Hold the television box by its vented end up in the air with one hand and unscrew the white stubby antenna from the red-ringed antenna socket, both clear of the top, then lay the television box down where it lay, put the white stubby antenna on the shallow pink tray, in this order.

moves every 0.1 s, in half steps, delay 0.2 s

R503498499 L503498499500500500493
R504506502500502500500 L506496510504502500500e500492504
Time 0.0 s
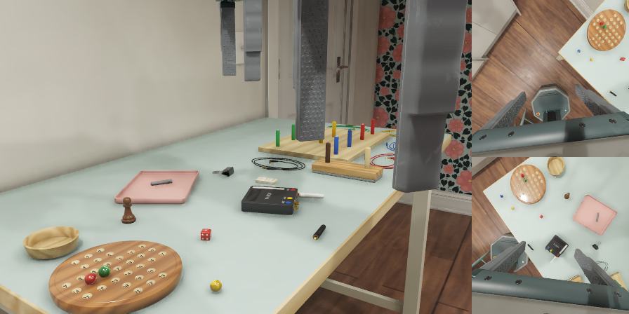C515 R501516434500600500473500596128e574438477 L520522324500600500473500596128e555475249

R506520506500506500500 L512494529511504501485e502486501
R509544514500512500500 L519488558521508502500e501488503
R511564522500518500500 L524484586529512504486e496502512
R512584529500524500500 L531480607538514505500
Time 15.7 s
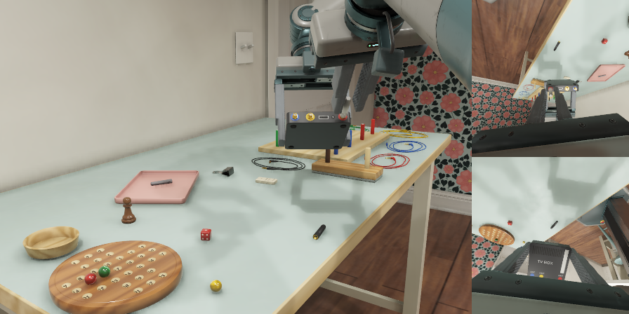C515 R532544430495574433600500493099e608452497 L540525408505566575401495512020e552513280

L503498499509592602500
L503498499509590602500
L503498499508590604500
L504498497508590604500
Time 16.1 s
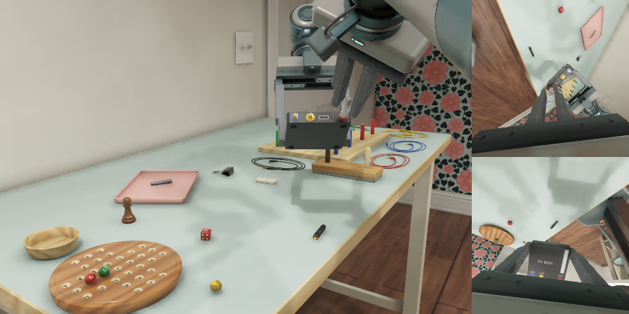C515 R532544430495574433600500493099e608453497 L540525408506566575439443555020e551512279

L504498497508590604500
L504498497508590604500
L503498499508590604500
L503498499508590604500
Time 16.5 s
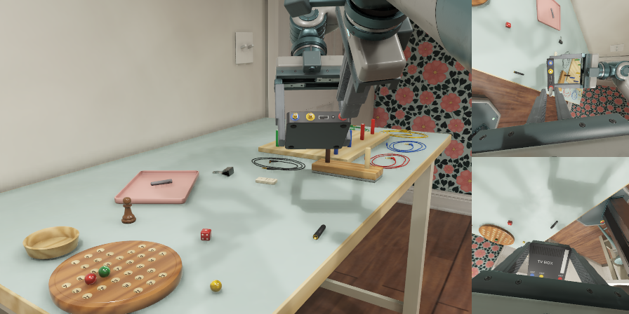C515 R532544430495574433600500493099e608453497 L540525408506566575513425565020e551510278

L503498499507588601500
L503498499505570580500
hold
L504498497500518521500
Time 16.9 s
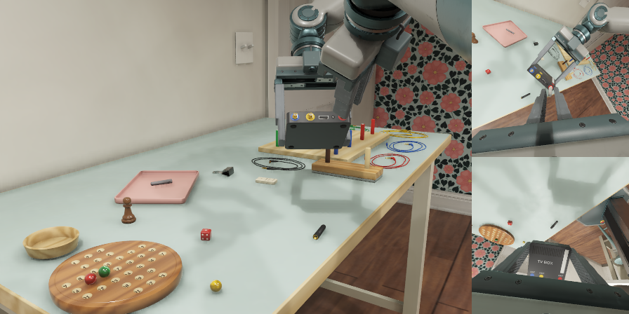C515 R532544430495574433600500493099e608453497 L540525408506566575579451537020e551508278

hold
hold
hold
L503498499500500500480
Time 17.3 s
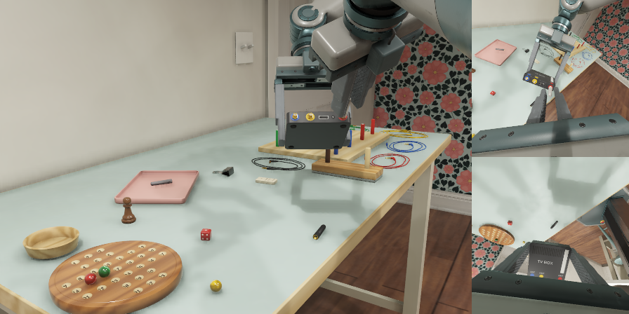C515 R532544430495574433600500493099e608453497 L540525408506566575589463526020e551507278

hold
hold
hold
L503498499500490491500
L503498499498464461500
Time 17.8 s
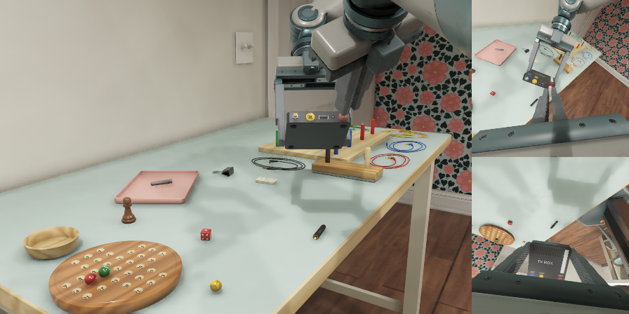C515 R532544430495574433600500493099e608453497 L540525408506566575589462526008e551507278

L503498499495436429500
L501498498493418408500e503516506
L501498498492412400500
L501498498492410400500
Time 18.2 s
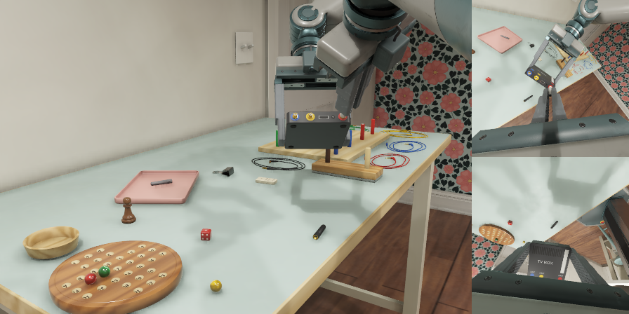C515 R532544430495574433600500493099e608453497 L540525408507566575562438548008e551508278

L502498496490408399500
L502498496490408399500
L502500496491408398500
L504500497491410398500
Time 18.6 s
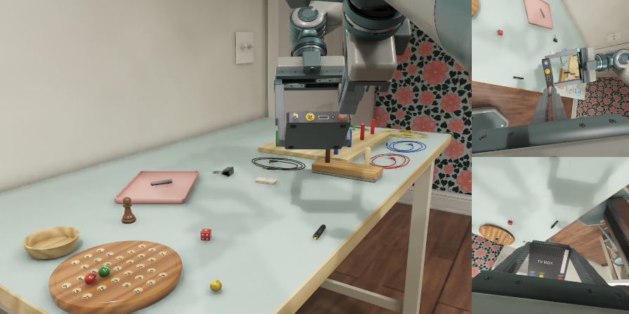C515 R532544430495574433600500492099e608453497 L540525408506565576499424565008e551510279

L504500497490410397500
L504498497490412397500
L504498497491410395500e503514515
L504498497492410396500
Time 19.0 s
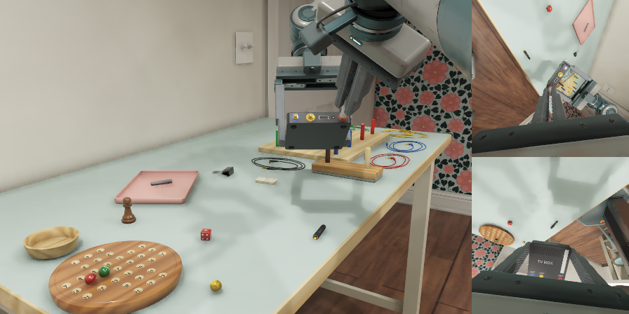C515 R532544430495574433600500492099e608453497 L540525408506565575422456544008e552512279

L504498497492410396500
L504498497491410398500
L502498496491410398500
L502496496491410398500
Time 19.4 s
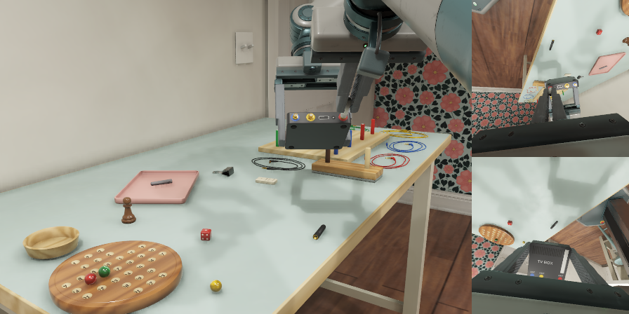C515 R532544430495575434600500493099e608452496 L540525408506565576400506503008e552515281

L502498496491410398500
L502498496491410398500
L503498495491408398500
L503498495491408398500e507522517
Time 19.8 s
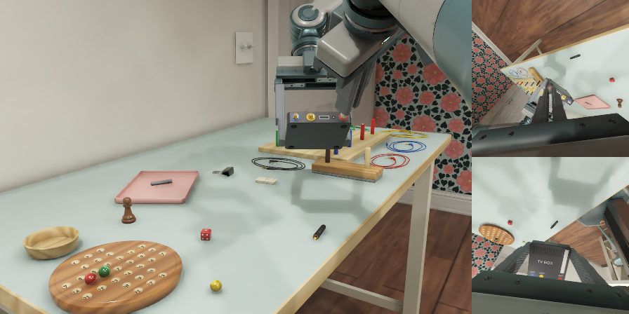C515 R532544430495574433600501493099e608453497 L540525408507565575439562451008e553518283

L503498495490408397500
L502496496490410397500
R502496501 L502496496490410397500
L505498496489410399500
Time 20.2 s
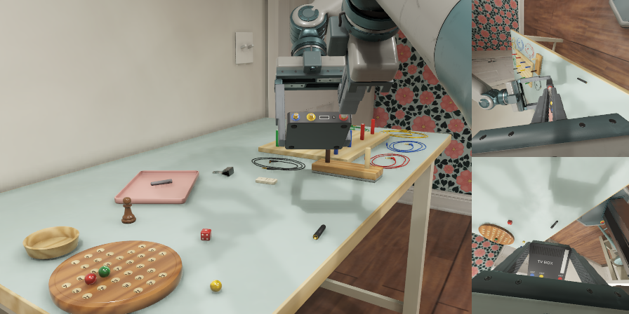C515 R532544429495574433600500493099e608453497 L540524408507565576514575435008e554522285

L505498496489410399500
L505496496490410397500
L505496496491420407500
L505496496494446435500
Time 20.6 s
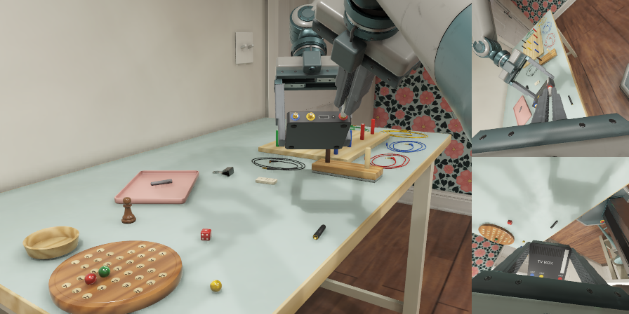C515 R532544430495574433600500493099e608453497 L540524408506565576574548453008e555525286

hold
hold
L505496496499498497500
hold
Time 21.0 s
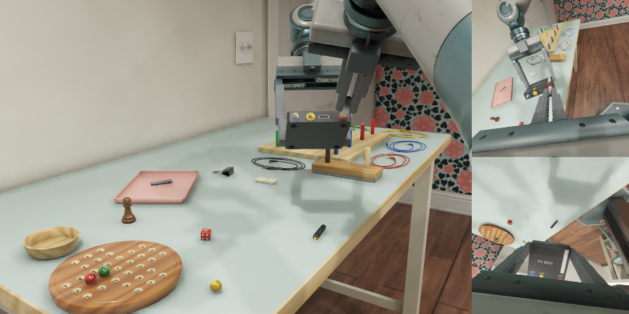C515 R532544430495574433600500493099e608453497 L540524407506566575596516478008e556527289

hold
L503498499500500500500
hold
hold
hold
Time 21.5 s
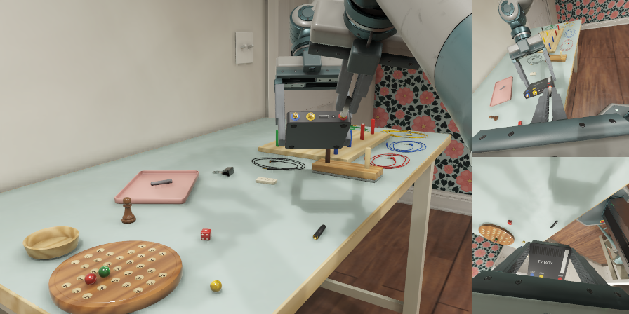C515 R532544430495574433600500493099e608453497 L540525407506565575596516479008e556527289

hold
L504498497500500500500
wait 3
L503498499500500500512
hold
hold
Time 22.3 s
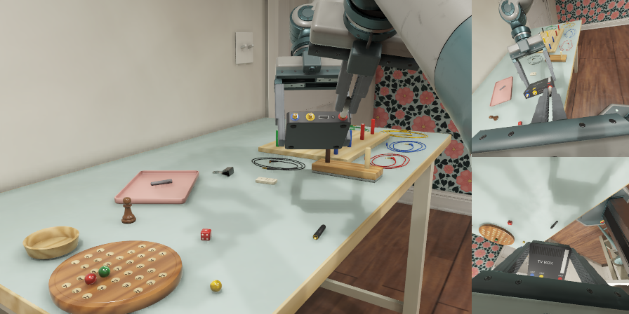C515 R532544430495574433600500493099e608453497 L540525408506565576597516479008e557527289

hold
L504496497500512513500e491478491
L505496496501540544500e484458475
L503496495505566575500
L503496495506582594500
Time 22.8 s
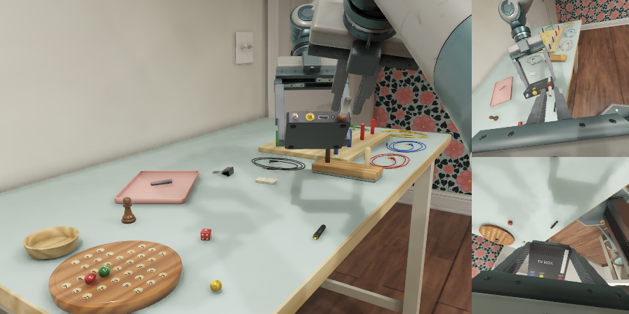C515 R532544430495574433600500493099e608453497 L540525408506565575596517478020e556527288

L504496497507588601500
L504498497509590602500
L504496500509590602500
L503498499509590602500
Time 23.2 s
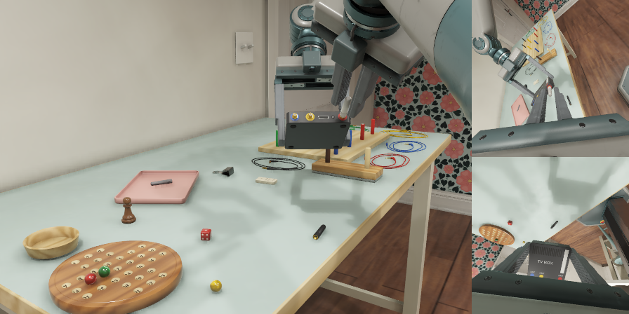C515 R532544430495574433600500493099e608453497 L540524407506566575554561442020e553519283

L503498499508590604500
L502498496508590604500
L504498497508590604500
L503498499508592604500
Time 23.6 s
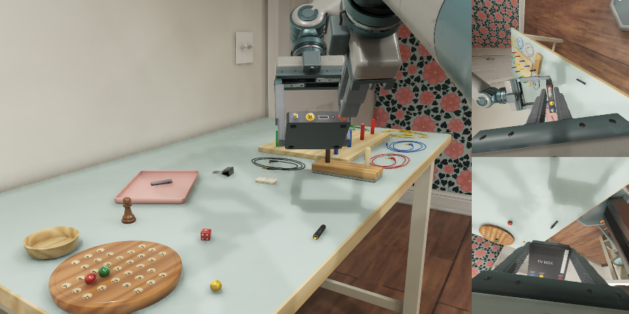C515 R532544430495574433600500493099e608453497 L540524408506566575488575435020e553517282

L503498499508592604500
L503498499509592602500
L503498499509590602500
L504498497509590602500
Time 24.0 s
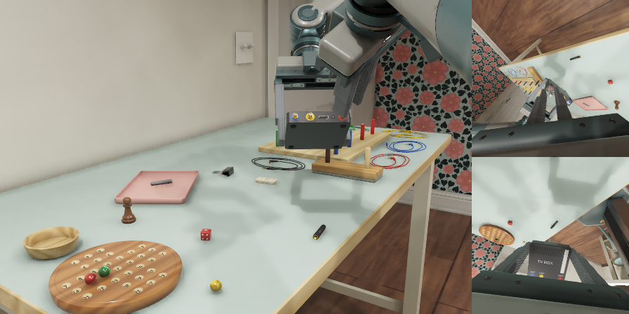C515 R532544430495574433600500493099e608453497 L540524407506566575421548463020e552513280

L503498499508590604500
L503498499508590604500
L503498499508590604500
L504498497509590602500
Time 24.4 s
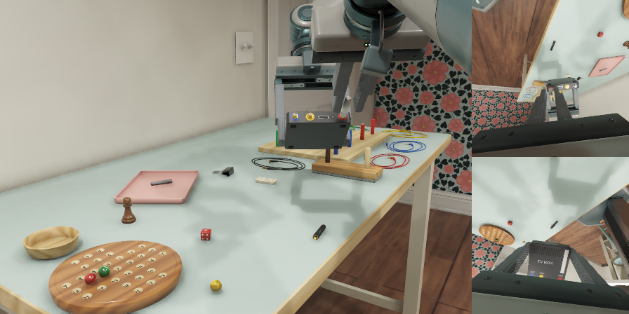C515 R532544430495574433600500493099e608453497 L540524407506566575401494513020e551511279

L504498497509590602500
L504498497506590603500e499496502
L503498499506590603500
L503498499508590604500
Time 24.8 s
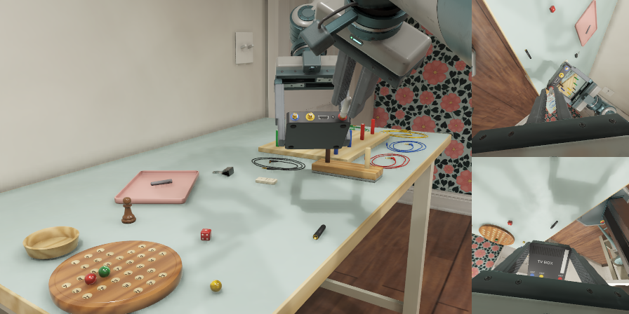C515 R532544430495574433600500493099e608453497 L540525408506565575448438558020e551509278

L503498499508592604500
L503498499508590604500
L503498499508590604500
L503498499508590604500
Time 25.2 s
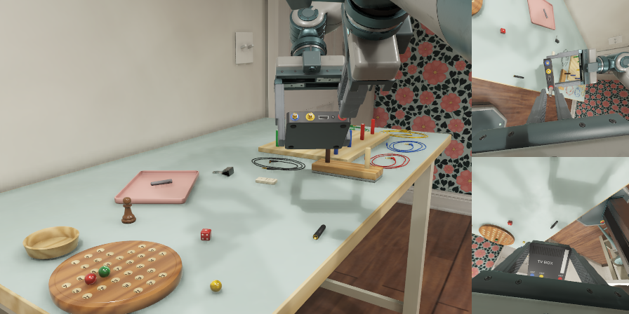C515 R532544430495574433600500493099e608453497 L540525408506566575524426563020e551508278

L504498497505580591500
L504498497504554561500
hold
L503498499
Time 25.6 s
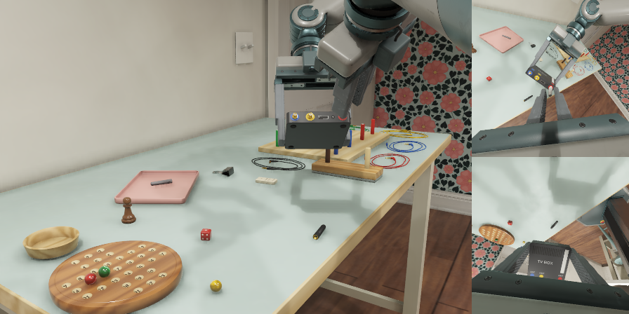C515 R532544430495574433600500493099e608453497 L540525408506566575584456532020e550506277

hold
hold
L503498499500500500480
hold
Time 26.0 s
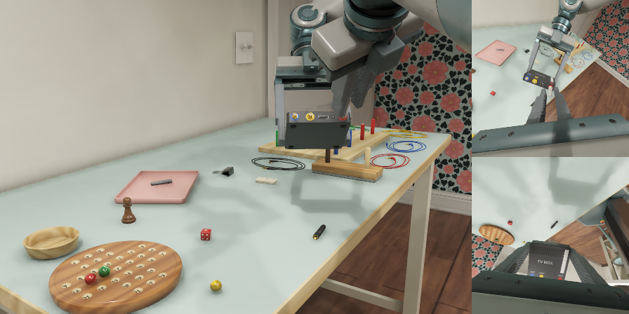C515 R532544430495574433600500493099e608453497 L540525408506566575589462526020e550506277

hold
hold
L504498497501496498500
L504498497498476474500
L504498497495448441500
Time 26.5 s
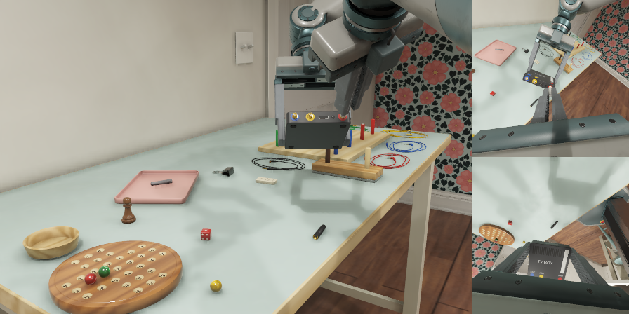C515 R532544430495574433600500493099e608453497 L540525408506566575589462526008e550506277

L503496499494424415500
L501498498493414403500
L501498498492410400500
L502498496491410398500
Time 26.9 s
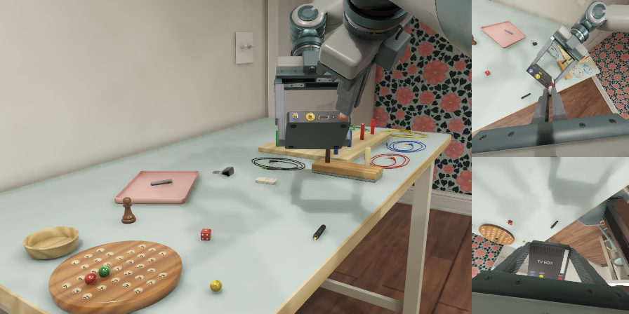C515 R532544430495574433600500493099e608453497 L540525408507565575553434553008e551507278

L502498496491408398500
L502498496490410397500e501510510
L504498497490410397500
L504498497490410397500
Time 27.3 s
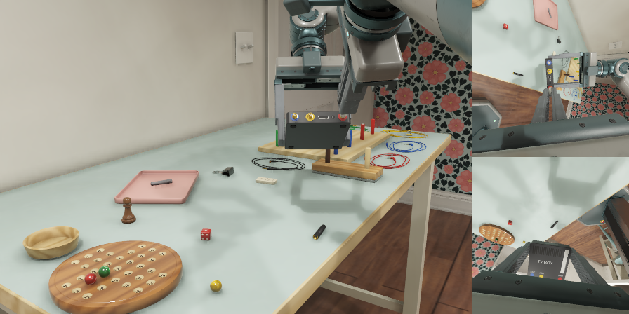C515 R532544430495574433600500492099e608453497 L540524408506565576477427564008e551509278

L504498497490410397500
L504498497490410397500
L505498496491410398500
L505498496491410398500
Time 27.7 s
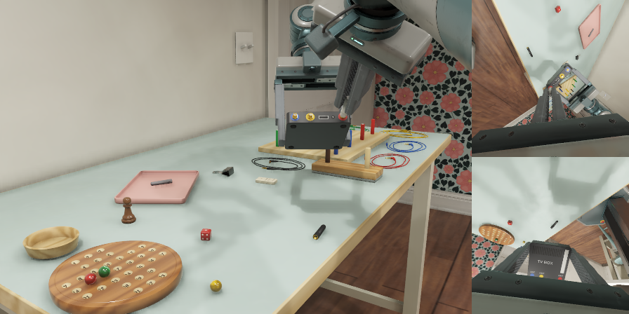C515 R532544430495574433600500493099e608453497 L540524408506565576420457543008e551510278

L505498496492410396500
R502496501500502500500 L502498496492410396500
L502498496492410396500e504518514
L502498496491410398500
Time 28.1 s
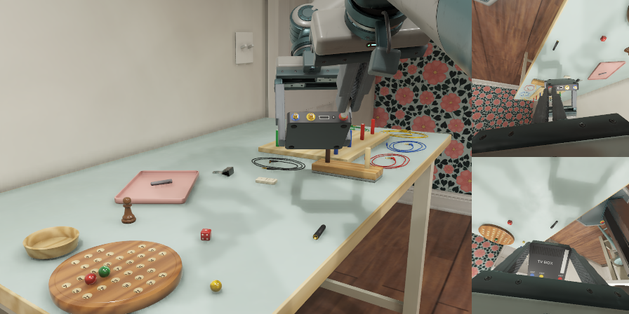C515 R532544430495574433600500493099e608453497 L540525408506565575401515495008e551512279

L504498497491410398500
L504498497491410398500
L503496495491408398500
L503496495490408397500
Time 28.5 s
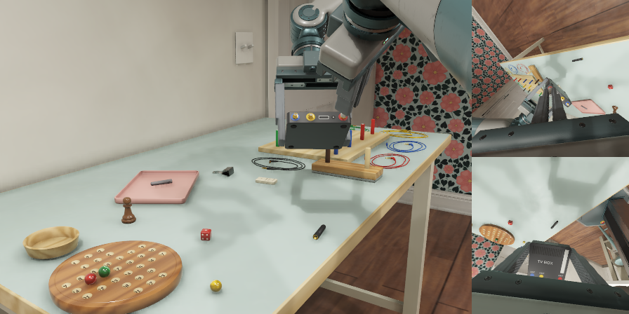C515 R532544430495574433600501493099e608452496 L540525408507565576449567447008e552516281

L503498495490410397500
L503498495490410397500
L503496495489410399500
L503496495489410399500
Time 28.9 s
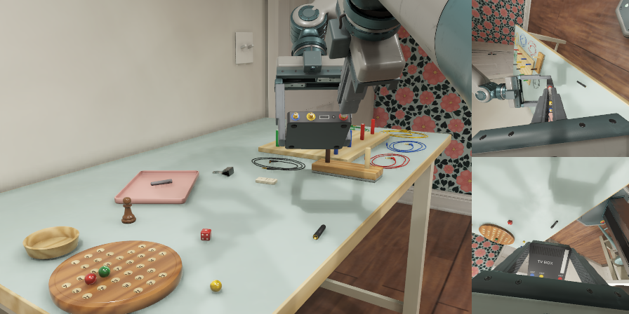C515 R532544430495574433600500493099e608453497 L540524408506565576525573436008e553519282

L505496496490410397500e507518522
R502498501 L505496496491412398500
L505496496493434424500
L505496496495462454500
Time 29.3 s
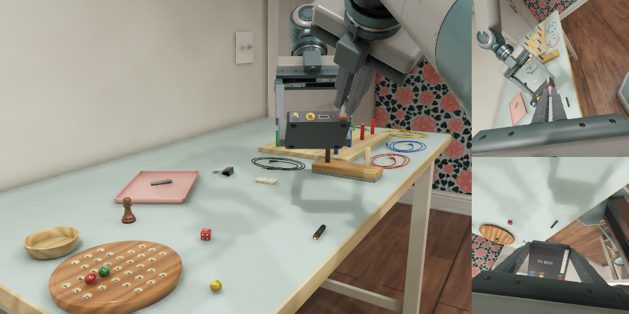C515 R532544430495574433600500492099e608452497 L540524407505565576586535464008e554522284

hold
hold
L504496497500500500500
hold
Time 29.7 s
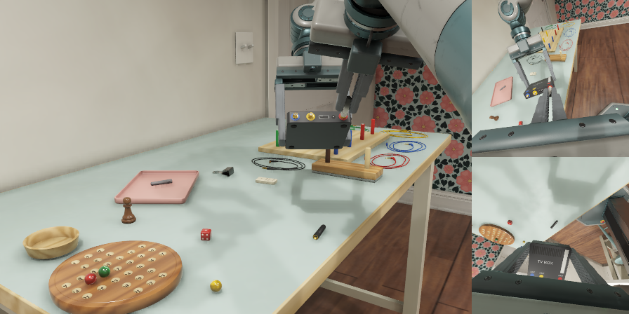C515 R532544429495574433600500492099e608452497 L540524407506566575596516479008e555523285

hold
L505496496499502502512
hold
hold
hold
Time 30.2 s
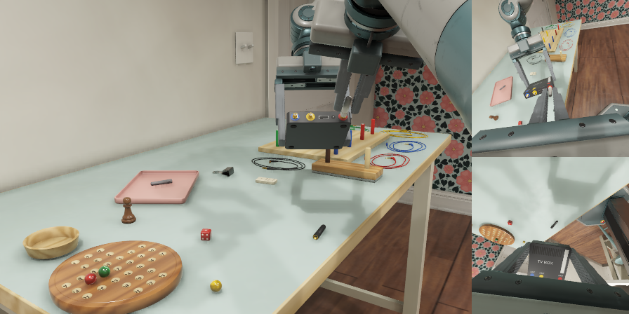C515 R532544430495574433600500492099e608452497 L540524407506566575596516479020e555523285

L503496499502512513500
L503498499504538543500
L503498499506564574500
L501498498506582594500
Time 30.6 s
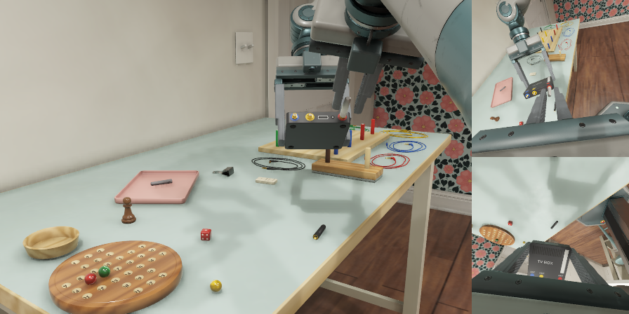C515 R532544430495574433600500492099e608452496 L540524407506566575593523472020e555522285

L503498499507588601500
L503498499509590602500
L503498499509590602500
L503498499509590602500
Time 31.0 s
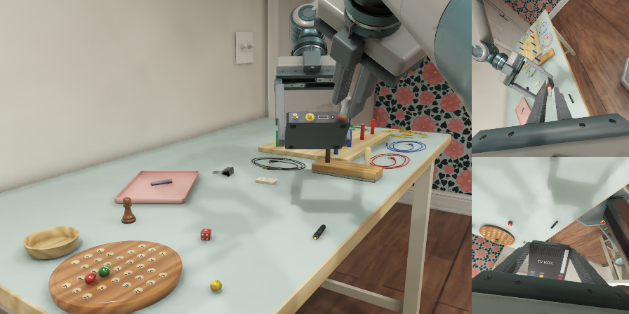C515 R532544430495574433600500492099e608452496 L540524407506566575545565439020e553518283

L503498499508590604500
L504498497508590604500
L504498497508590604500
L504498497509590602500
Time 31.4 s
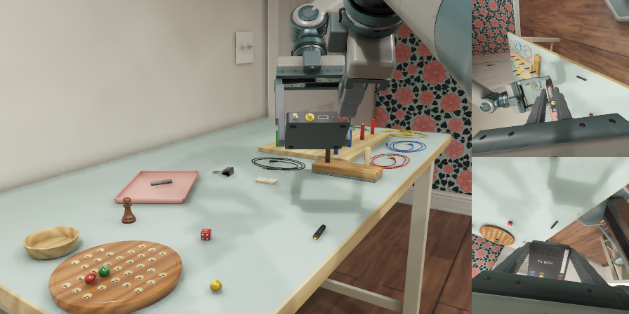C515 R532544430495574433600500492099e608452496 L540524407506566575468572439020e552515281

L503496499509590602500
L503498499509590602500
L503498499508590604500
L503498499508590604500
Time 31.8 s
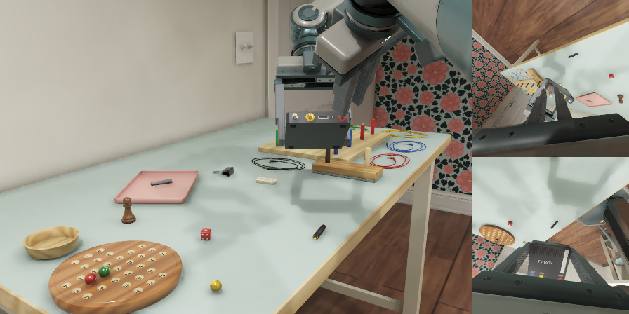C515 R532544430495574433600500492099e608452496 L540524407506566575411537475020e552513279

L503498499508590604500
L503498499508590604500e499496502
L504500497506590603500
L504498497506592603500
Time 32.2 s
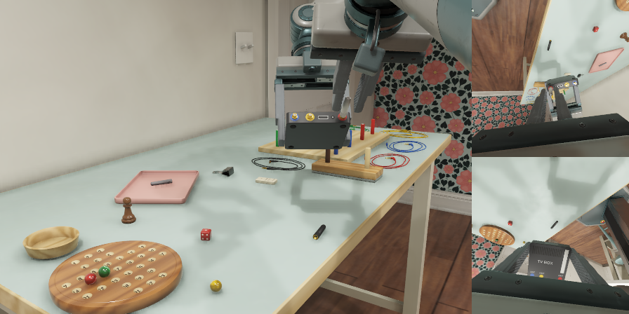C515 R532544430495574433600500492099e608452496 L540524407505566575403486519020e551511279

L503498499506592603500
L503498499509592602500
L503498499509590602500
L504498497509590602500
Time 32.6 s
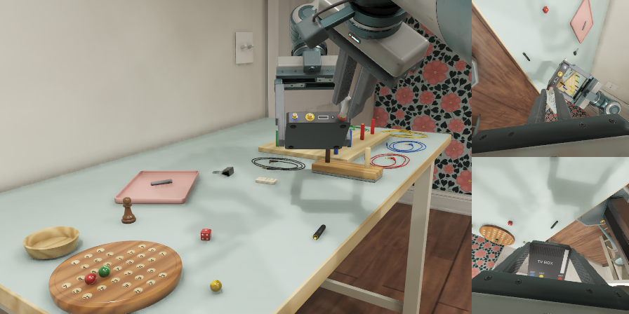C515 R532544430495574433600500492099e608452496 L540525407506566575448438559020e551509278

L504498497508590604500
L503498499508590604500
L503498499508590604500
L503498499508590604500
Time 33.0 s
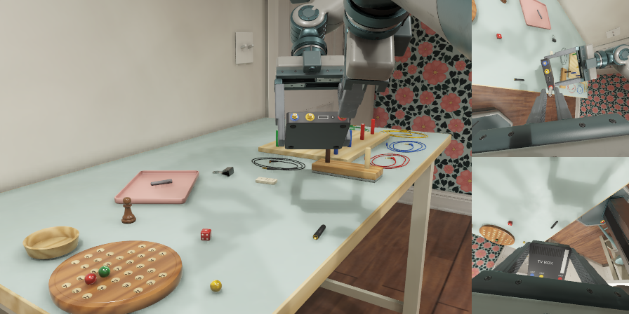C515 R532544430495574433600500492099e608452496 L540525407506566575534428560020e551508277

L503498499505580591500
L503498499504554561500
hold
hold
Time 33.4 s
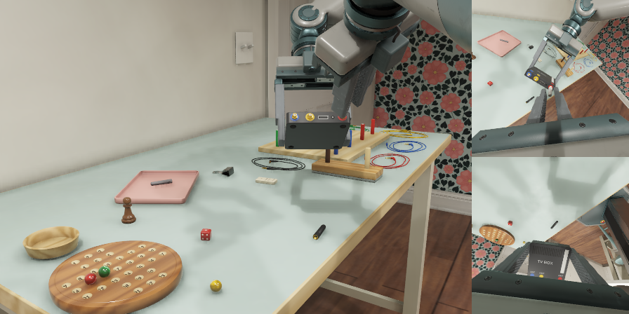C515 R532544430495574433600500492099e608452496 L540525408506566575584456532020e550506277

hold
hold
L504498497500500500480
hold
hold
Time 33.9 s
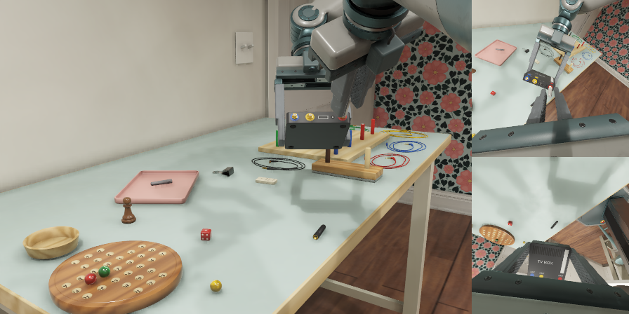C515 R532544430495574433600500492099e608452496 L540525408506566575589462526020e550506277

hold
L504498497501496498500
L504498497498476474500
L504496497495446441500
L503496499492424414500
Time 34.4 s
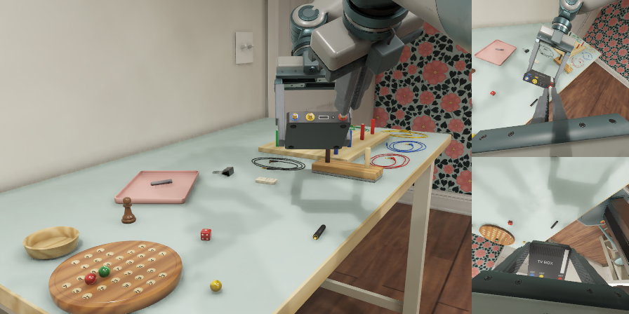C515 R532544430495574433600500492099e608452497 L540525408506566575589462526008e550506277

L503498499492412400500
L501498498491408398500
L502498496491406398500e503514504
L502498496490408397500
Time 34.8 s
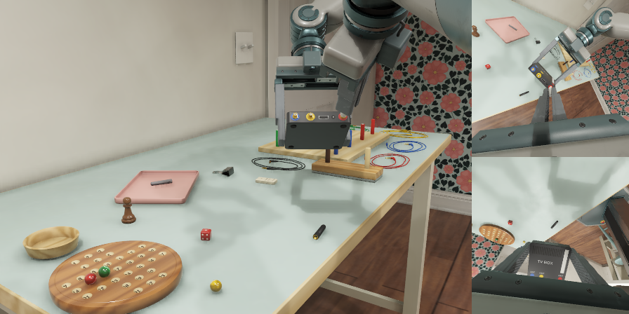C515 R532544430495574433600501493099e608453497 L540525408507566575552433554008e551507278

L504498497491408395500
L504498497491408395500
L504498497491408395500
L504498497491408395500
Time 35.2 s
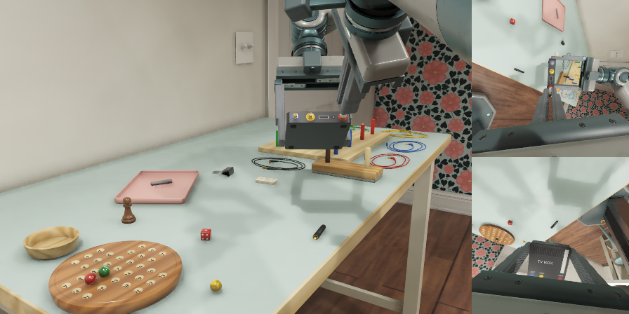C515 R532544430495574433600500492099e608453497 L540524408506565576465430563008e551510278

L505498496491408395500
L505498496491408395500
L504498497492408393500
L504498497492408393500
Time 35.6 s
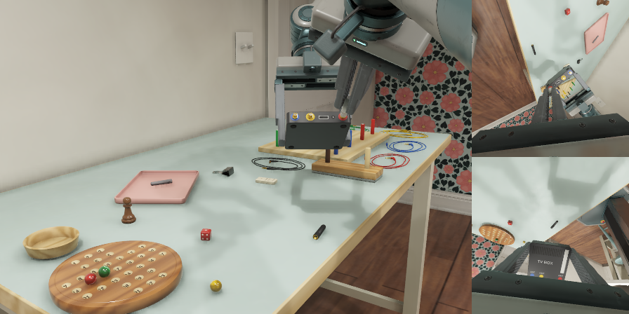C515 R532544430495574433600500492099e608453497 L540524408506565575413466536008e551510279

L504498497493408394500
L504496497492408396500
L504496497492408396500e504518514
L502496496492408396500
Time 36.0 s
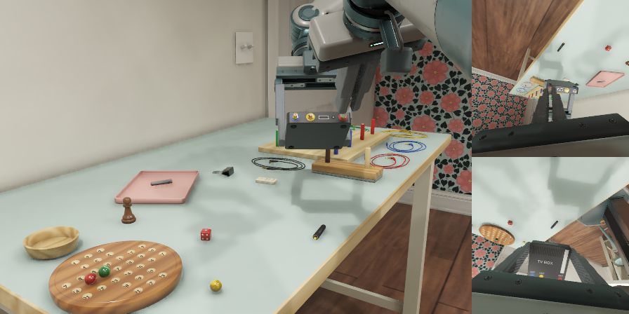C515 R532544430495574433600500493099e608452497 L540525408506565575408533479008e552513280

L502498496492408396500
L502496496490408397500
L503496495490408397500
L503496495490408397500
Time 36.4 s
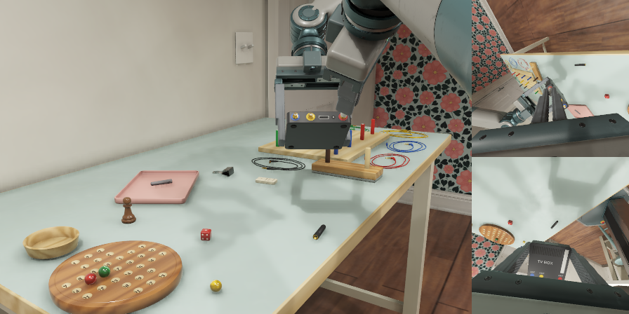C515 R532544430495574433600501493099e608453497 L540524408507565576464572441008e553516281

L503498495491406395500
L503496495491408395500
L503498495489408394500
L503498495489410394500
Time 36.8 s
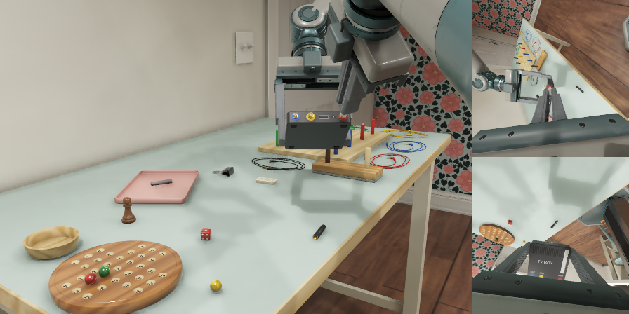C515 R532544429495574433600500492099e608453497 L540524407506565576533570437008e553518282

L503496495490410397500e507520522
L505496496493432421500
hold
hold
